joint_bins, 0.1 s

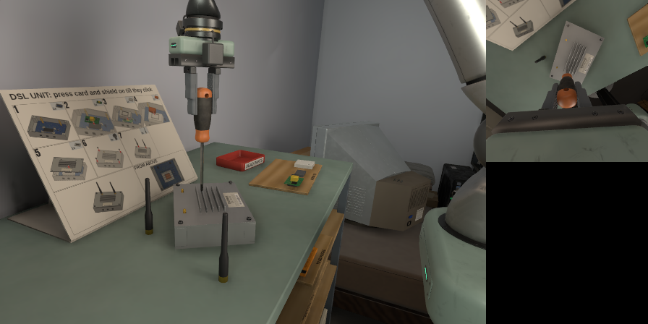R joints 11 26 34 88 -15 71 52, 554 123 248, 0 0 -100, -46 -89 0, 31. Torso joints 477. Base. Camera 228 651 322, 39 -88 -28, -91 -42 4

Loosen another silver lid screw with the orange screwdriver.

118 129 120 126 131 128 173 51 129 128 128 128
